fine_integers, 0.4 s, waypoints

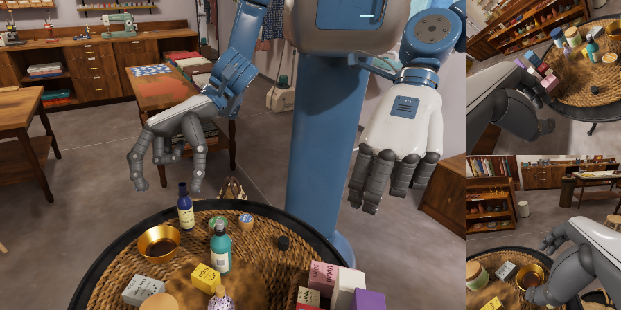R 695 -349 1185, 58 8 -81, 20 -98 5, 86, tips 21 12 177, 34 119 178, 9 120 178, -14 57 93, -31 57 81. L 662 34 1198, 0 0 -100, -95 31 0, 32, tips 21 -40 177, 34 -93 178, 9 -93 177, -14 -57 94, -30 -55 84. Camera 1130 -97 1536, -83 -22 -51, -24 97 -2
69543,-34887,118537,-29536,-3245,-9656,8634,2097,1178,17692,3367,11919,17826,895,11965,17847,-1392,5734,9281,-3081,5671,8141,66151,3351,119842,-18434,25404,-23,3196,2108,-4015,17677,3393,-9334,17796,929,-9348,17736,-1429,-5717,9391,-3017,-5521,8443

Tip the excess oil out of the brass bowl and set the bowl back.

74547,-36021,115913,-30085,-7037,-4039,10403,2092,370,17695,3370,12871,17827,899,12884,17845,-1392,5732,9373,-3055,5617,8413,66082,3428,119869,-18431,25407,-25,3201,2100,-4019,17679,3398,-9339,17795,931,-9343,17740,-1441,-5706,9320,-2977,-5510,8435
